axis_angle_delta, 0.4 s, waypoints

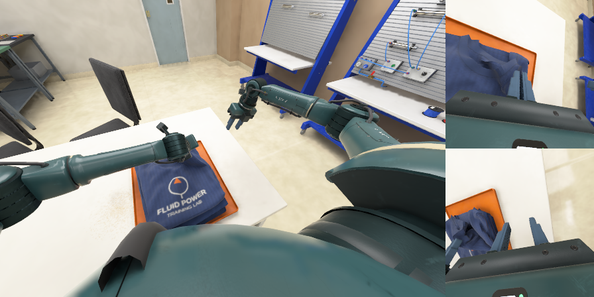R 579 -313 152, 25 28 -93, 0 -96 -28, 40. L 547 -75 144, 66 -17 -73, 1 -97 24, 4. Base. Camera 102 -34 581, 62 -30 -72, -43 -90 0

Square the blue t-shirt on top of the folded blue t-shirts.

right position: 0.0 0.0 0.0
left position: 3.7 -2.2 -2.3; rotation: 0.73 0.68 -0.09 9.2; gripper: 0.1
